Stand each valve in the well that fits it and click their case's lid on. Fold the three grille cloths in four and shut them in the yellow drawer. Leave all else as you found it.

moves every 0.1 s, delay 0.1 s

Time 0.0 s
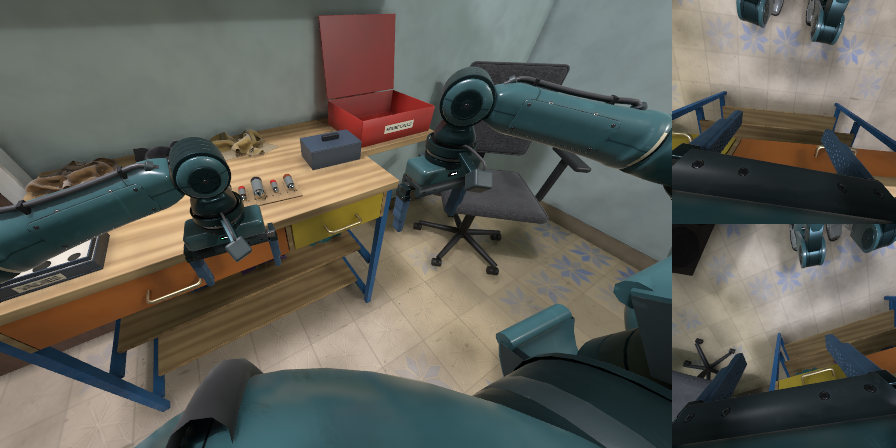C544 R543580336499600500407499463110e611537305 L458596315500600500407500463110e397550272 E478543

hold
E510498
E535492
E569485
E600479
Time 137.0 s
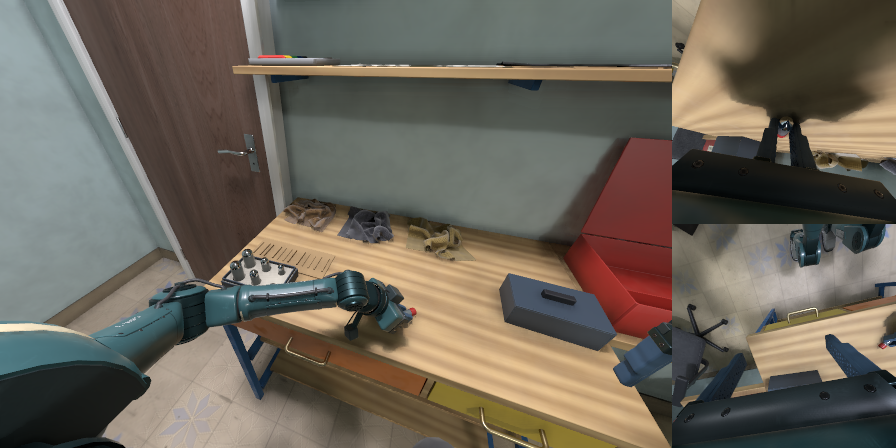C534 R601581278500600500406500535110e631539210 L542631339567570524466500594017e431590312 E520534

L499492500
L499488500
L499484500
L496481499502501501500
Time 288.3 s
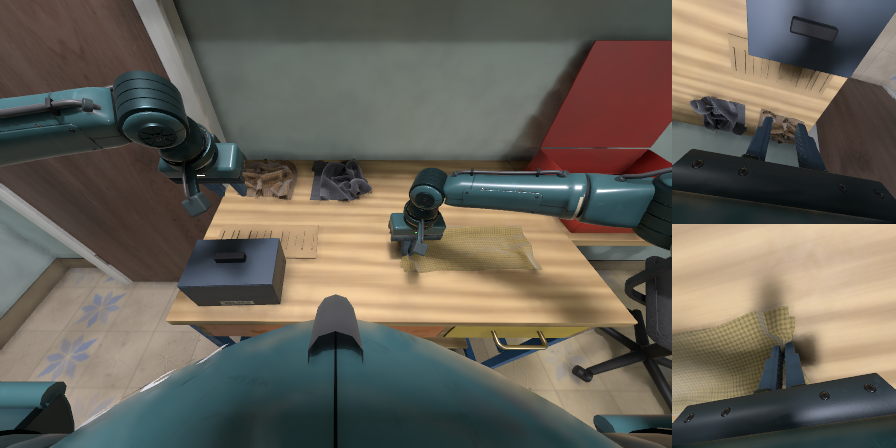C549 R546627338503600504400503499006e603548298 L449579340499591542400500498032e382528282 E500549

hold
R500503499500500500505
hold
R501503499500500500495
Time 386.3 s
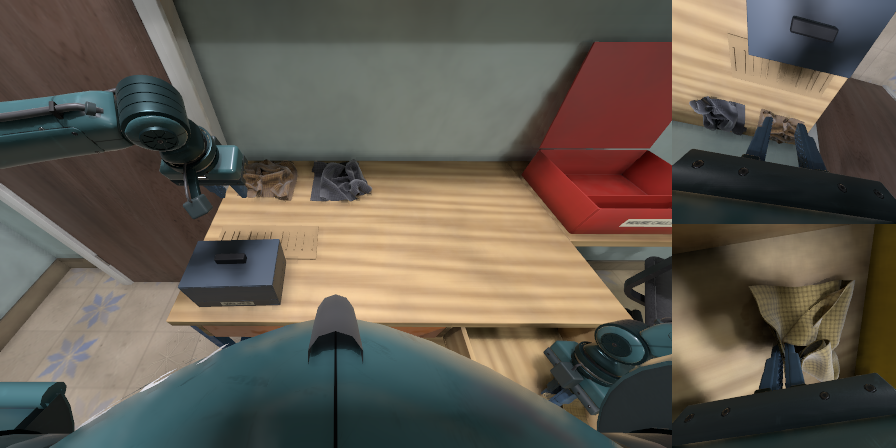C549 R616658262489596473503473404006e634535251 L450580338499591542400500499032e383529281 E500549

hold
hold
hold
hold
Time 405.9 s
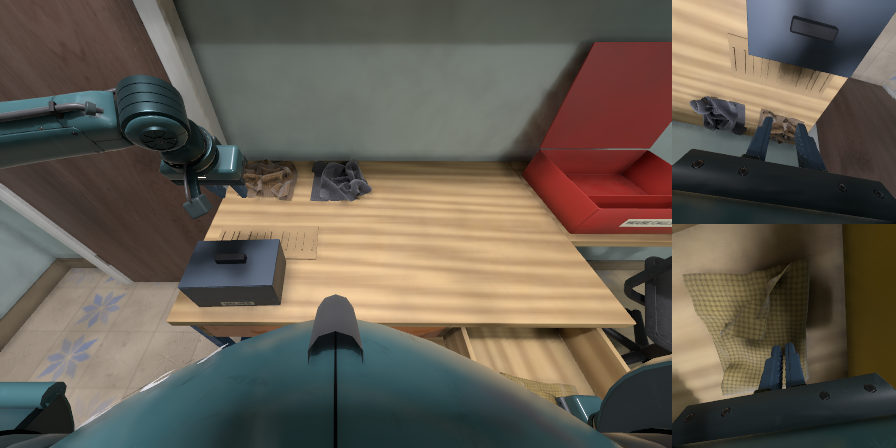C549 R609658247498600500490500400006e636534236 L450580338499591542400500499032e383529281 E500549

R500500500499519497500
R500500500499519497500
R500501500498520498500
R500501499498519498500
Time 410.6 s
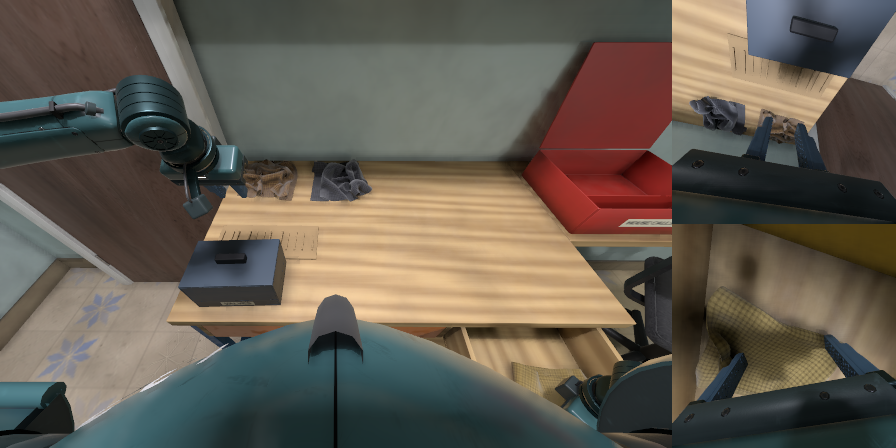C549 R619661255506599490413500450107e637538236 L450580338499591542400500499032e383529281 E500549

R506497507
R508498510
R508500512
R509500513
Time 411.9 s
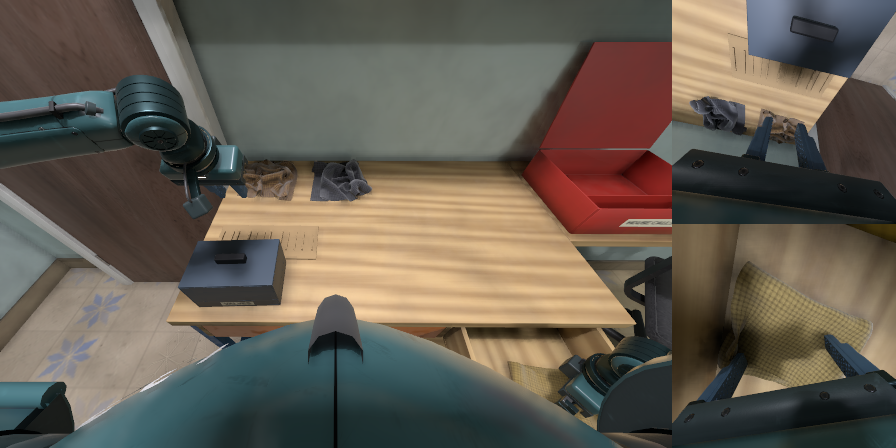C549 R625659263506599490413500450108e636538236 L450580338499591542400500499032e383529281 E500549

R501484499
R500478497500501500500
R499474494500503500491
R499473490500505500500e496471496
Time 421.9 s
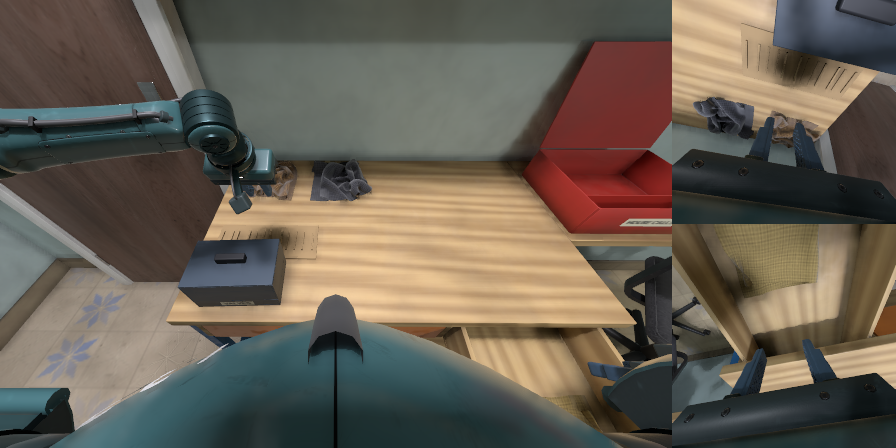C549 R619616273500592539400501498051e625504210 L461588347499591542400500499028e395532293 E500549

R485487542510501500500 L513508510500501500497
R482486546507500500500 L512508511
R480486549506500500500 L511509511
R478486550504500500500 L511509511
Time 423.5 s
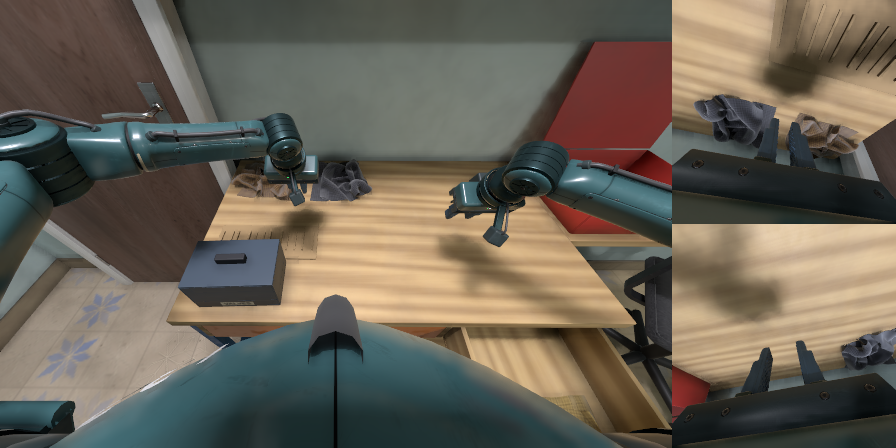C549 R568600347500590543400500499034e622554276 L478604368500591542400500499016e417541306 E500549

R460509537 L508510513500500500497
R460512537 L508510513
R460514537 L509509513
R461515536 L508509513
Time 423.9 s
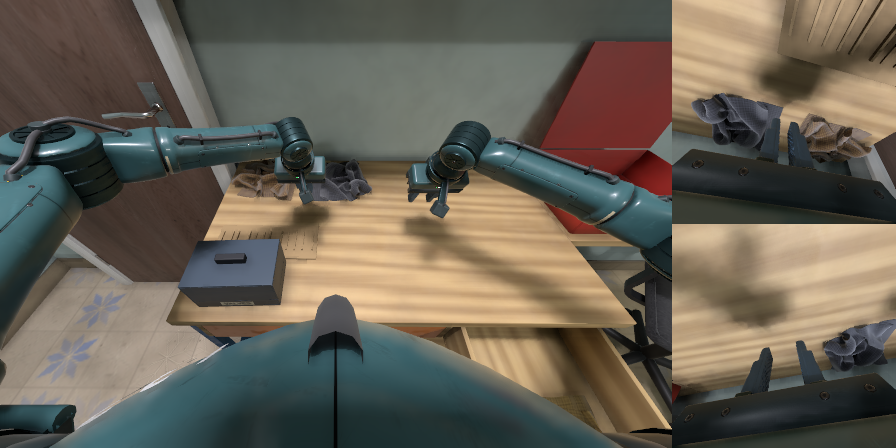C549 R550604364500591542400500500034e604559293 L482609374500591542400500499013e423544308 E500549

R463514534501500500497 L508508512
R469511529501500500497 L506508509
R476509522 L504506507500500500503
R486506514 L503503505
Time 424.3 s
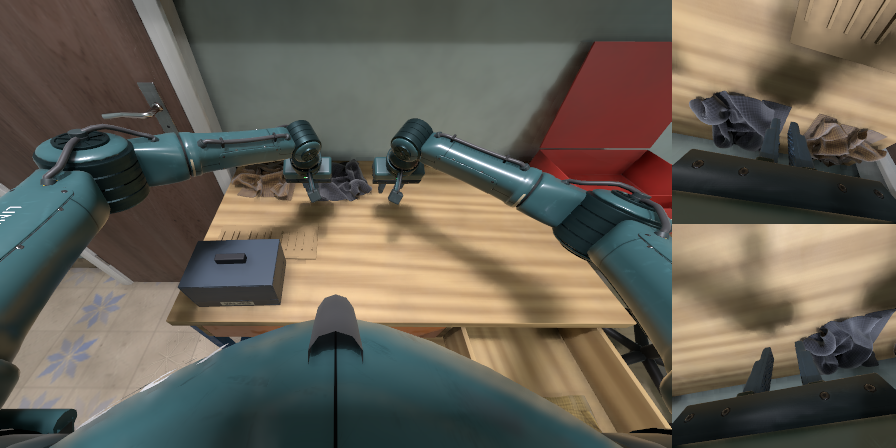C549 R535609377501591542400501500031e587561302 L485612378500591542400500499013e429546309 E500549

R494503508 L502501503501500500495
R498501504
hold
hold
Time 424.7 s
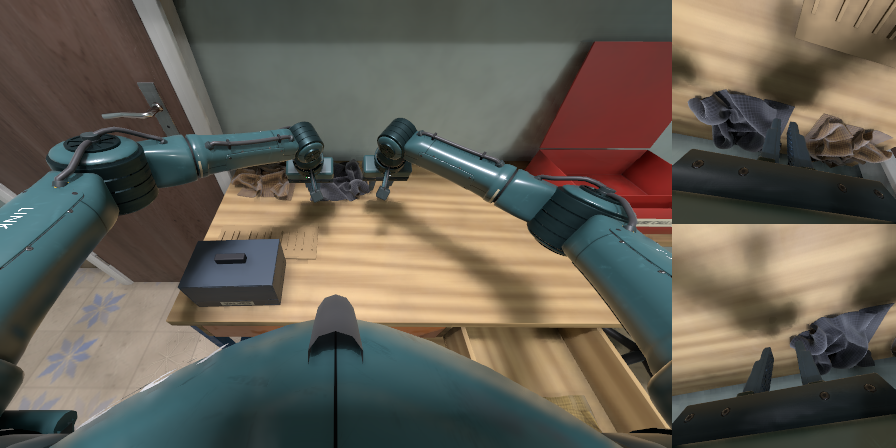C549 R532611380500591542400501500031e584561303 L486613380500591543400500499011e429546309 E500549

hold
L500500500
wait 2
R499501501500499502500 L500502501
R496502502500499503500 L500503502500500500503
R493505505500497506500 L500507505
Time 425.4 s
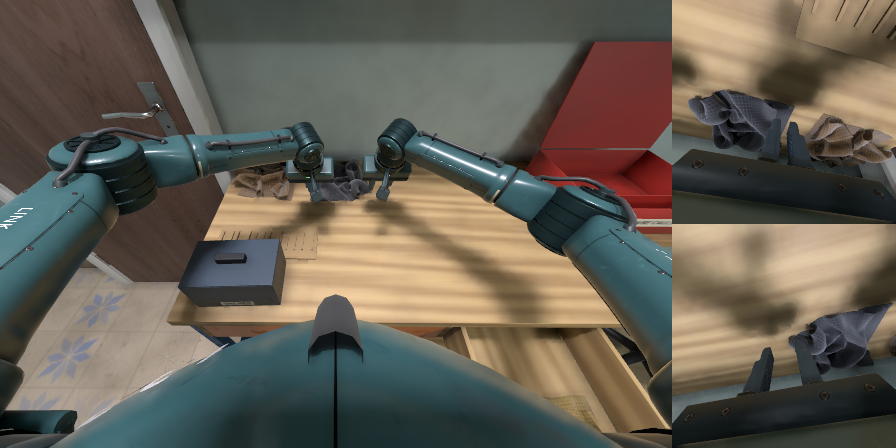C549 R532611380498591542400499499031e584562303 L485613380500590543400500499011e430547309 E500549

R488508508501495509500 L499510508
R485511511501495512500e497506499 L499514510500500500494
R482512512501494513500 L499515512
R484510511501494512500 L499514511
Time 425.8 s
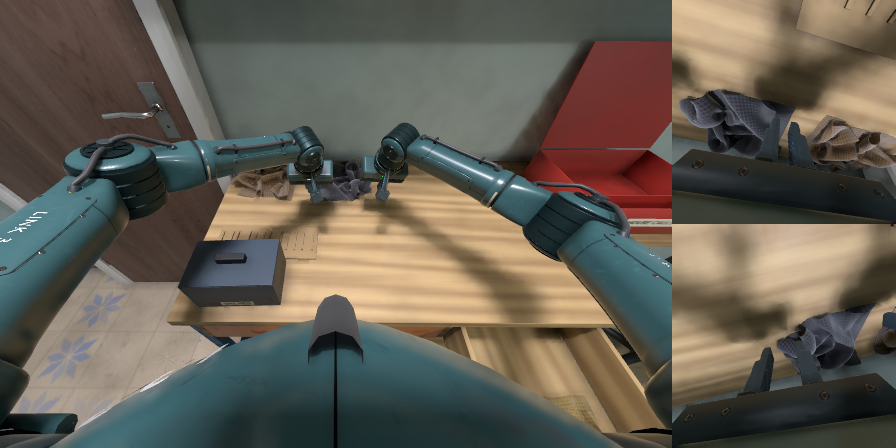C549 R526615384483589543402484492031e582565303 L485618384500591542400500499007e434551309 E500549

R487508509501494510500 L499511509
R491505506501496507500 L499507506
R495503504500498504500 L500505503
R497502501500499502500
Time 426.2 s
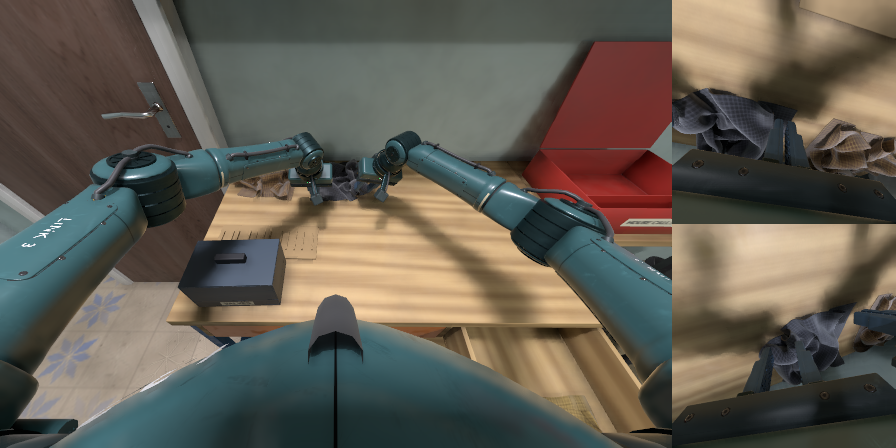C549 R522618388468585542405472485031e580567302 L485622387500591543400500499005e437553309 E500549

R499501500 L500500501
hold
hold
R498503502 L500503501500500499500
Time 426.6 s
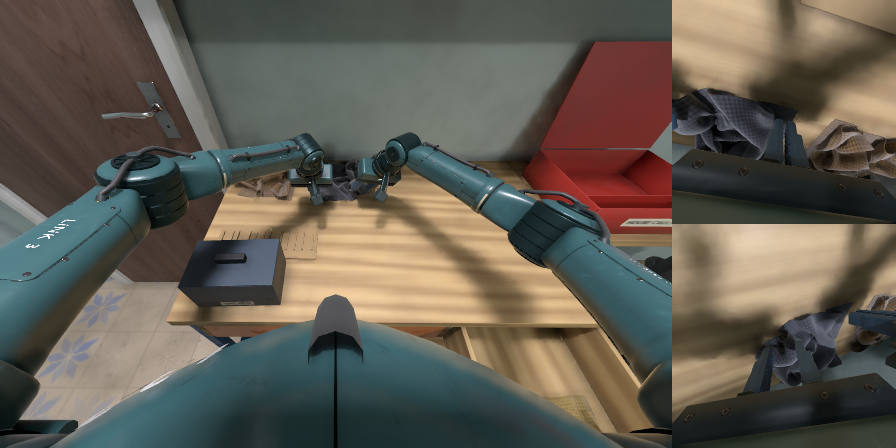C549 R521618388467585541406471484031e580567302 L485623387500590543400500499005e437553309 E500549

R496508503 L500506502
R494512505 L499509503500500498500
R494513506 L499510504500500498500
R493512505 L499509503500500498500
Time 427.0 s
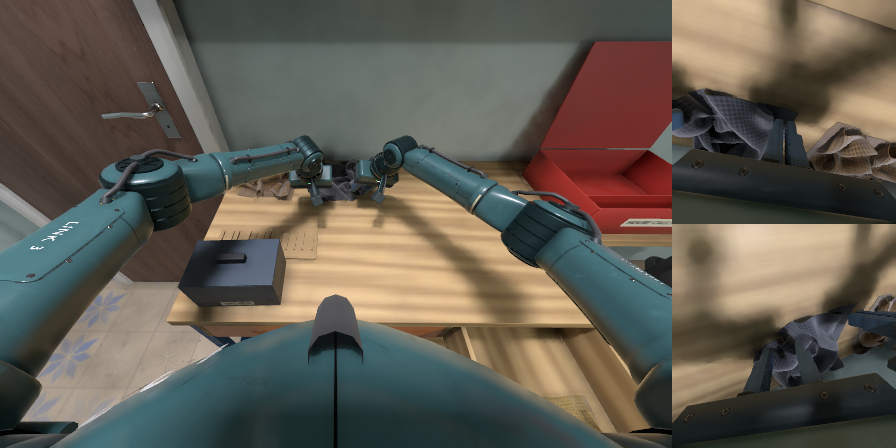C549 R519622390467585541406471484031e575569303 L485625388502590543400502499005e438555309 E500549

R495509504 L500507503500500498500
R498505502500500500497
R499501501500500500496
R500500500500500500509 L500500500500500500497
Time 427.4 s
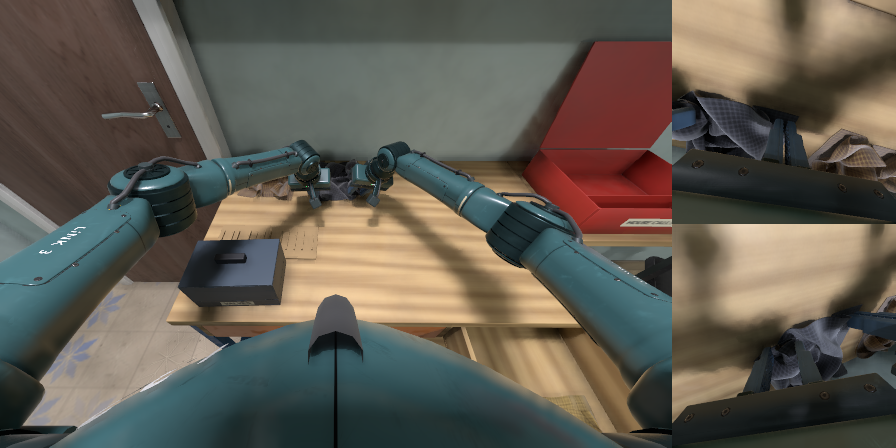C549 R518625391467585541406471484027e572569303 L484628389504590542400504499005e439557308 E500549

hold
L500500500500500500505
L500500500500500500507
L500500500
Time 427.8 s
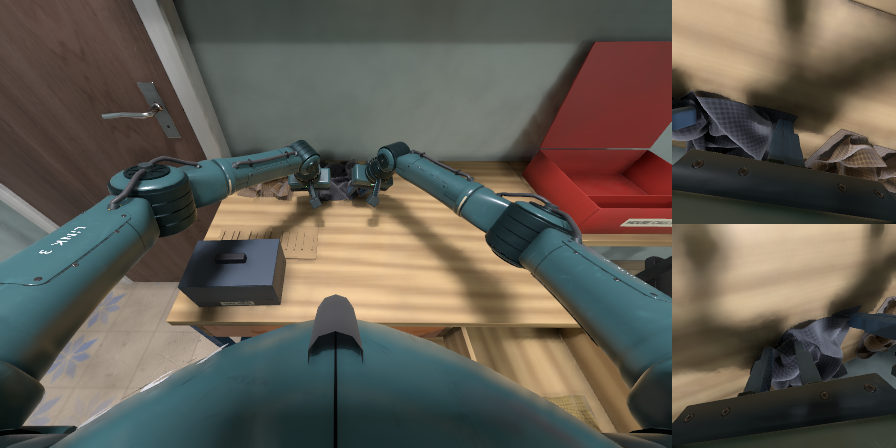C549 R518625391467585541406471484030e572569303 L484628389504590542400504499004e439557308 E500549

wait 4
L501501500
hold
hold
hold
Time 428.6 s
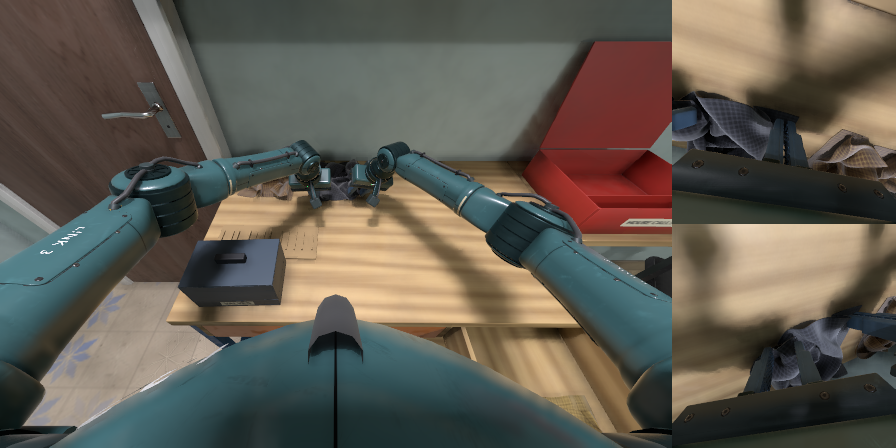C549 R518625391467585541406471484030e572569303 L485628389503590543400504499004e439557308 E500549

L502500500500500500506
L503500500500500500513
L503500500
L503501500500500500506
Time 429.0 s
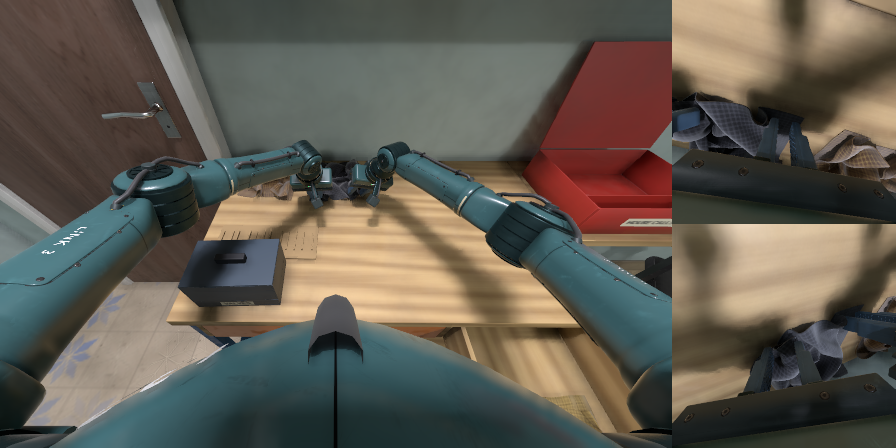C549 R518625391467585541406471484030e572569303 L486628389503590543400504499017e440557308 E500549

L504501500
L504501500500500500506
L504501500e505497501
L504501500
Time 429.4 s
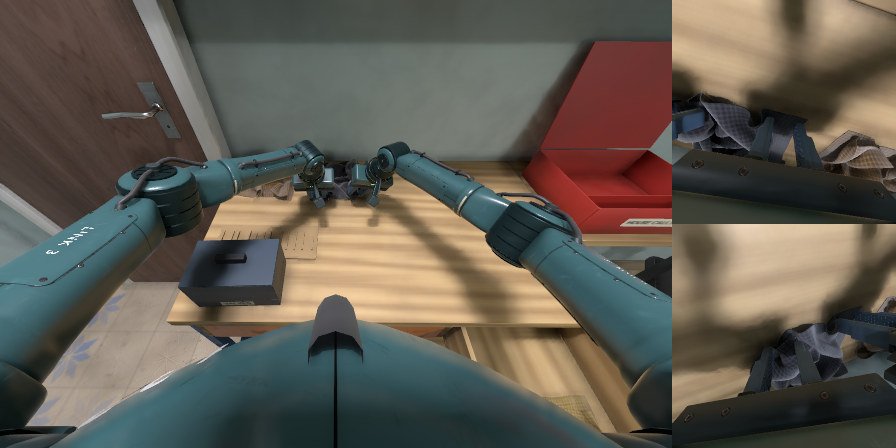C549 R518625391467585541406471484030e572569303 L487628390503590543400504499029e442556309 E500549

hold
hold
hold
L500502500499500502500
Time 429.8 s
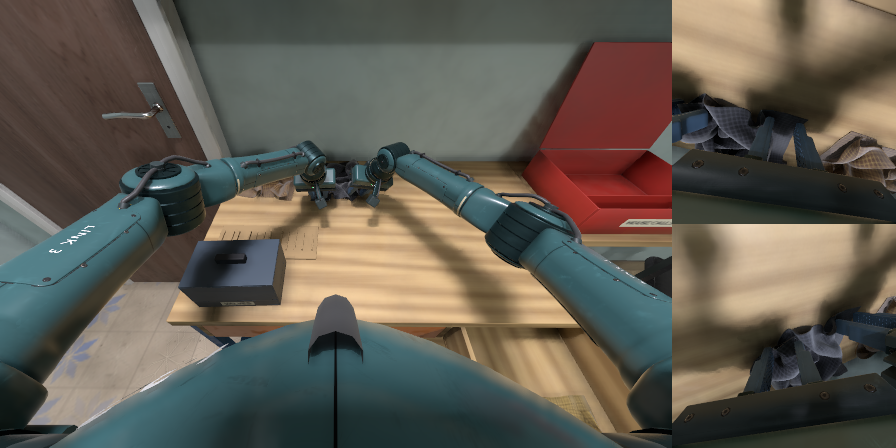C549 R518626391467585541406471484030e572569303 L488628390503590543400504499029e443556309 E500549

L500502500500500504500
L500502500500500503500
hold
hold
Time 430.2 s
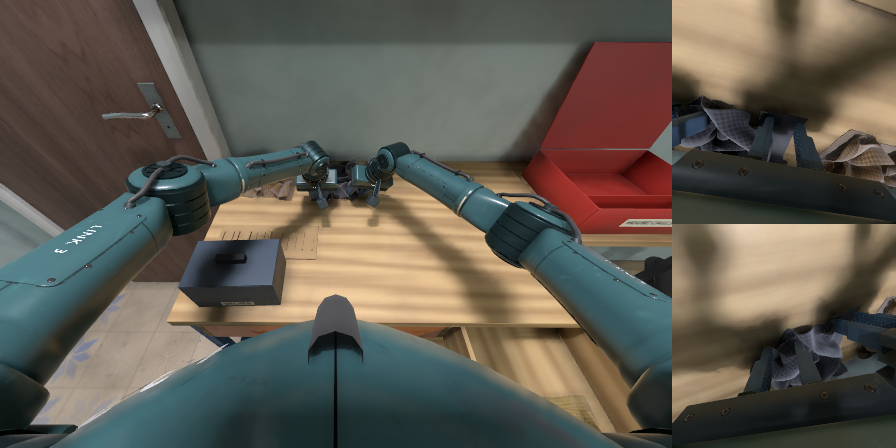C549 R518625391467585541406471484030e572569304 L488628390500591543400500499029e445556309 E500549

R500500500500500500494 L500502500500500500495
hold
hold
hold
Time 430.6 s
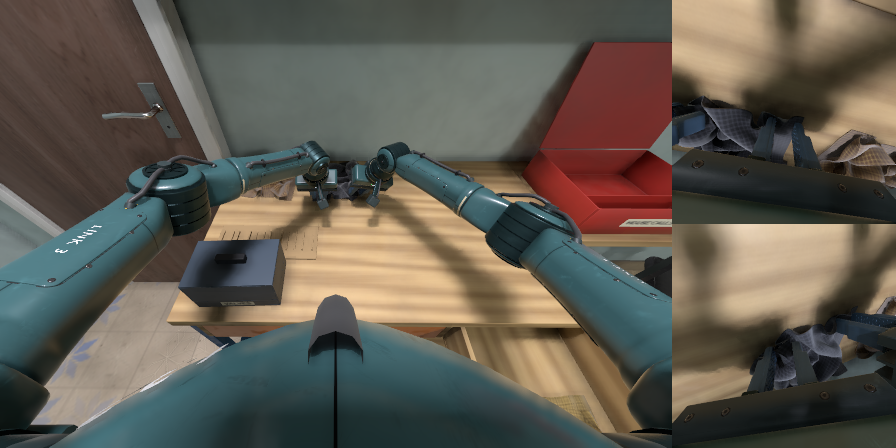C549 R518625391467585541406471484024e572569304 L488628390500590543400500499024e445556309 E500549

R500500501500500500496 L499502500500500500495
hold
hold
hold
R500501500500500500494 L499502500499500501495
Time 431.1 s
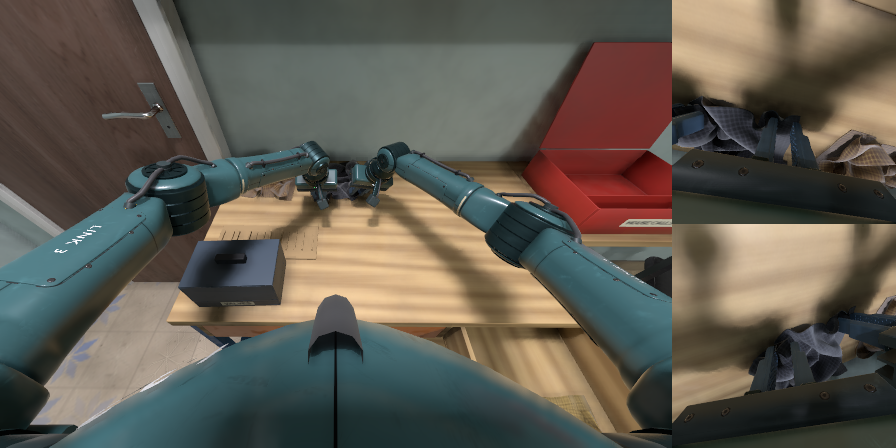C549 R518625391467585541406471484020e572569304 L488628390500590543400501499019e445556309 E500549

hold
hold
hold
R500500500500500500496 L500502500500500500495
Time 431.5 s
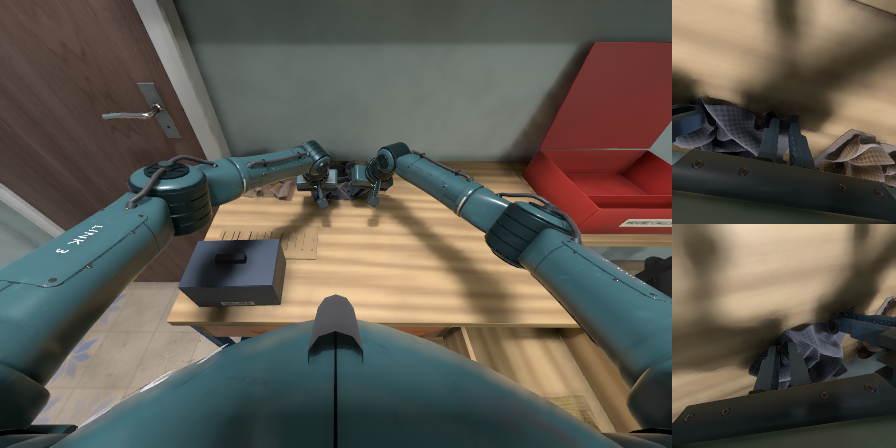C549 R517625391467585541406471484014e572569304 L488628390499591542400500499015e445556309 E500549

hold
hold
hold
R500500500500500500497 L499502500500500500497
hold
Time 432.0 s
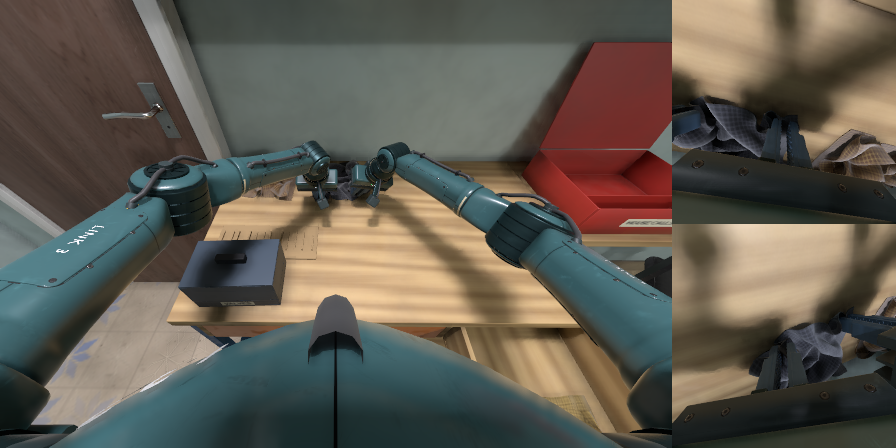C549 R518625391467585541406471484006e572569303 L488628390499590543400500499006e445556309 E500549

hold
hold
R500501501500500500495
hold
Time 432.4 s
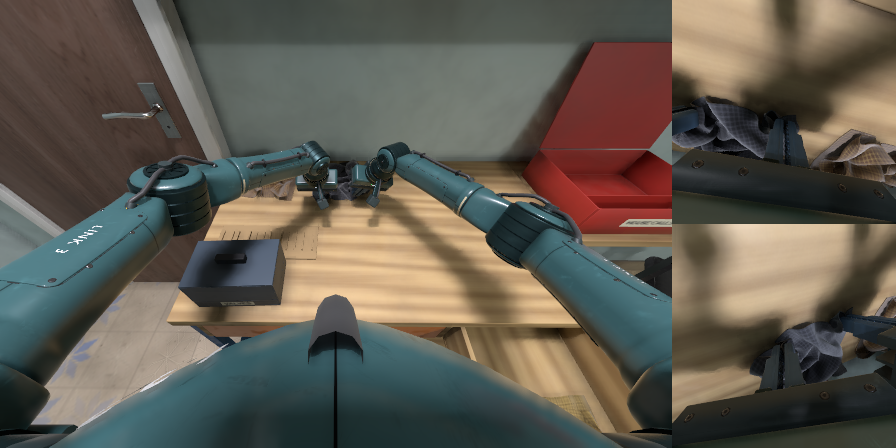C549 R518625391467585541406471484003e572569304 L488628390500590543400500499005e445556309 E500549

hold
R500500500
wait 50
R501496499 L499498499
R502491497 L499493497
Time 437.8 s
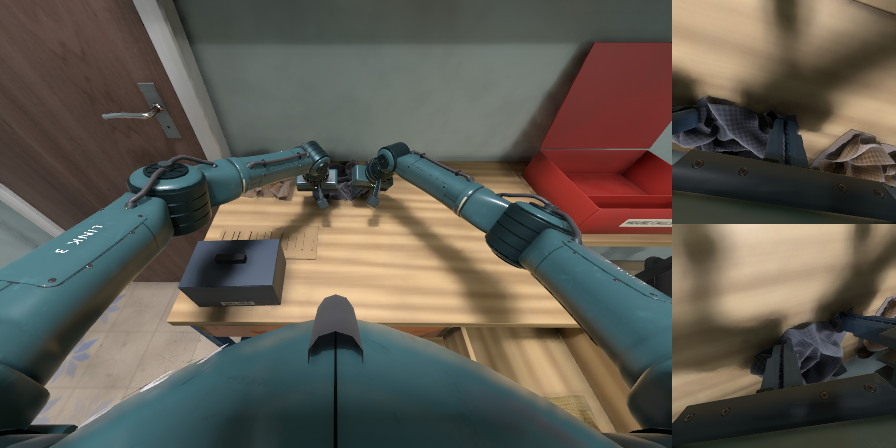C549 R518625391467585541406471484002e573569303 L488628389500591543400500499004e445556309 E500549

R505486493500501497500 L498486495500500500495
R509484489500502494500 L497481492
R513484486500503490500 L495480488
R515486484499503488500 L495482485
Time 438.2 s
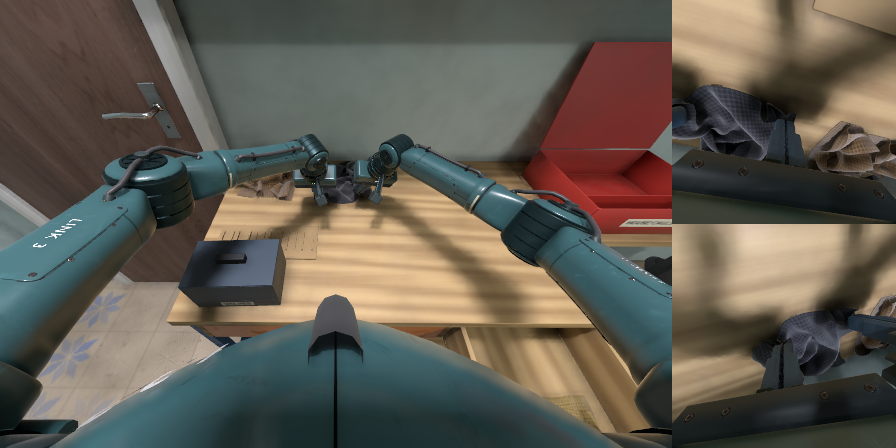C549 R521618386476587543403479487002e579567303 L487621386499590543400500499000e437552309 E500549

R514487484499503488500 L494484485
R509493491499502492500 L496490491
hold
hold
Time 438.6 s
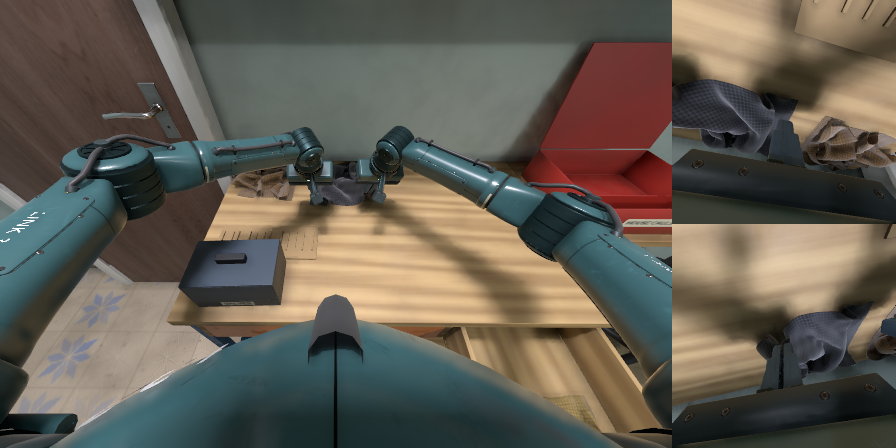C549 R525615382487590542401491490002e582564303 L485616382500590543400500499000e431549309 E500549

R500500500
hold
R500500500 L500500500
hold
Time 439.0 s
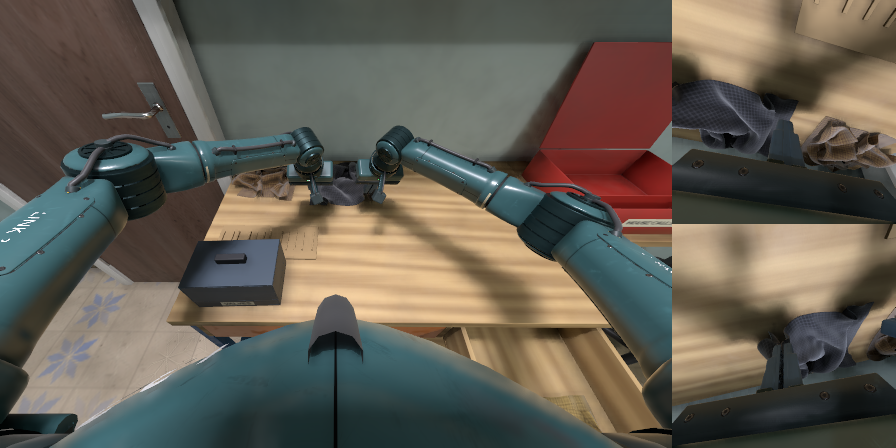C549 R525615382487590542401490490002e582564303 L485616382500591542400500499000e431549309 E500549

hold
hold
hold
hold
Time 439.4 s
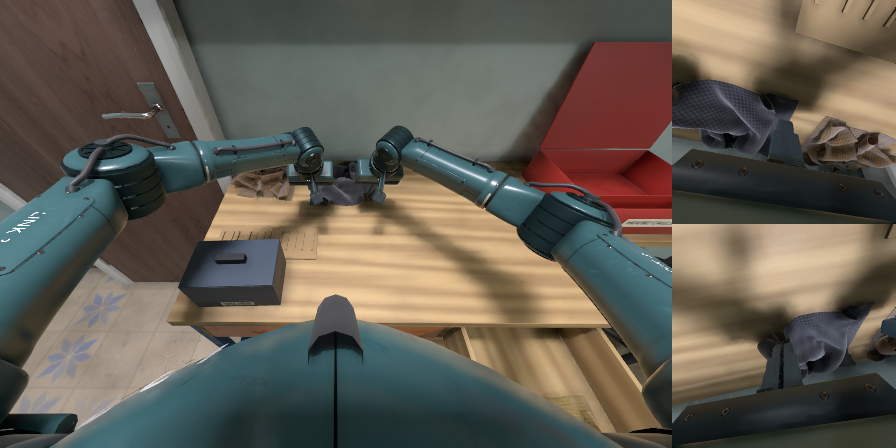C549 R525615382487590542401490490002e582564303 L485616382500591542400500499000e431549309 E500549

R501500500
R503500499500501499500 L500500500500500500510
R507500498 L501500499500500500508
R511500498500502498500 L502501498500500500517
R515501497500503497500 L503501498
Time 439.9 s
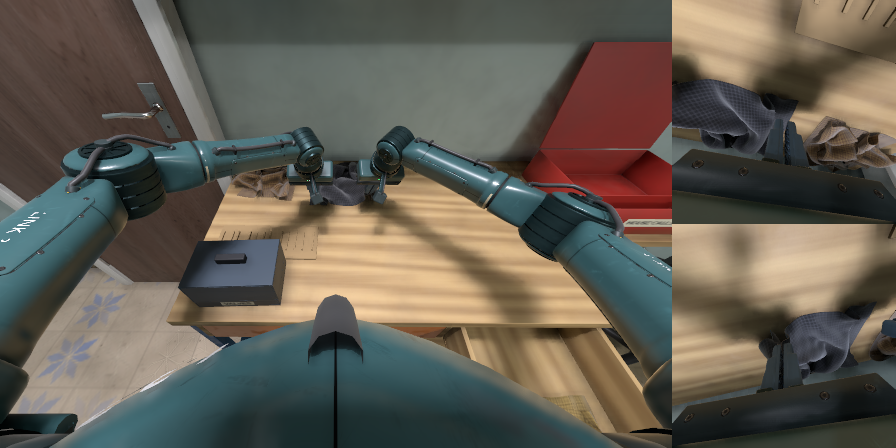C549 R527615382488590542401492491002e584564302 L485616381500591542400500499006e431549309 E500549

R518501496500504496500 L503501497500500500521
R520501495499504496500 L503501497
R519501495499503497500 L503501497500500500509
R516501496500503497500 L503501498
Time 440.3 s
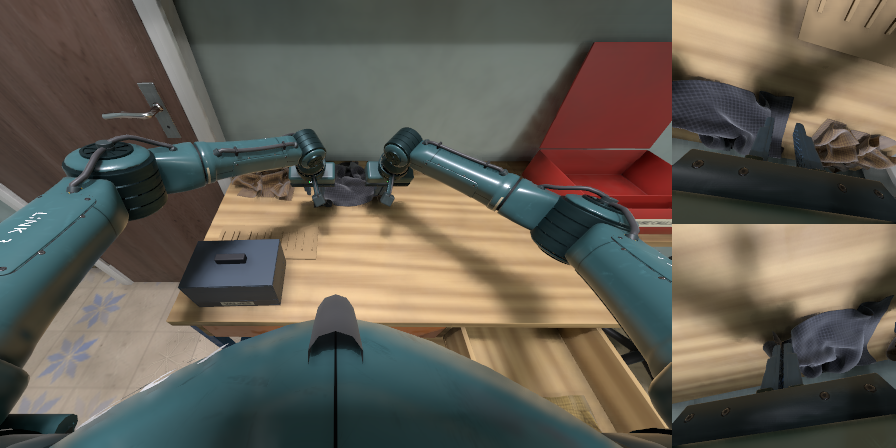C549 R535615380496591542400497496002e588564301 L487617380499591542400500499032e432549309 E500549

R513500497500503497500 L502501498
R508500498 L501501499
R504500499
hold
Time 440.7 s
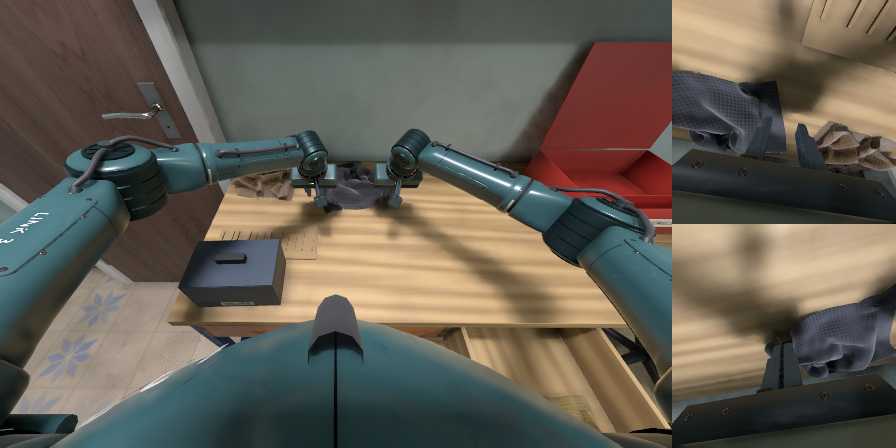C549 R540615379499591542400500499002e590564300 L487617380499591542400500499034e432549309 E500549

hold
hold
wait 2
L502500499500499500500
L504501498500497500493
